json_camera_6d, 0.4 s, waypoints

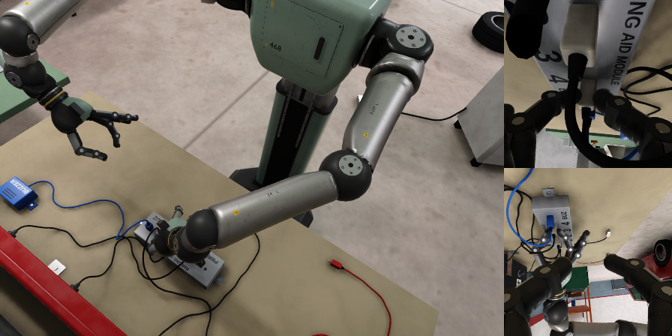R -366 -50 793, 55 68 48, 46 -73 51, 29, tips 0 -24 145, 23 102 129, 0 22 146, -23 103 129. L -238 177 820, -51 11 85, -63 62 -47, 8, tips 0 13 143, 23 -89 140, 0 -13 146, -23 -79 144. Base. Camera 853, 12 -57 -81
{"right": {"position": [-0.366, -0.050, 0.793], "rotation": [-0.696, 0.068, 0.715, 0.456, -0.727, 0.513], "gripper": 0.029, "thumb": [0.000, -0.024, 0.145], "index": [0.023, 0.102, 0.129], "middle": [0.000, 0.022, 0.146], "ring": [-0.023, 0.103, 0.129]}, "left": {"position": [-0.238, 0.177, 0.820], "rotation": [0.578, 0.777, 0.248, -0.633, 0.619, -0.465], "gripper": 0.008, "thumb": [0.000, 0.013, 0.143], "index": [0.023, -0.089, 0.140], "middle": [0.000, -0.013, 0.146], "ring": [-0.023, -0.079, 0.144]}, "base": [0.000, 0.000, 0.000]}

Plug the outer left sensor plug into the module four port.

{"right": {"position": [-0.366, -0.050, 0.793], "rotation": [-0.696, 0.067, 0.714, 0.456, -0.727, 0.513], "gripper": 0.029, "thumb": [0.000, -0.024, 0.145], "index": [0.023, 0.102, 0.129], "middle": [0.000, 0.023, 0.146], "ring": [-0.023, 0.103, 0.129]}, "left": {"position": [-0.238, 0.176, 0.819], "rotation": [0.572, 0.779, 0.257, -0.634, 0.619, -0.464], "gripper": 0.011, "thumb": [0.000, 0.015, 0.143], "index": [0.023, -0.088, 0.141], "middle": [0.000, -0.014, 0.145], "ring": [-0.023, -0.078, 0.145]}, "base": [0.000, 0.000, 0.000]}
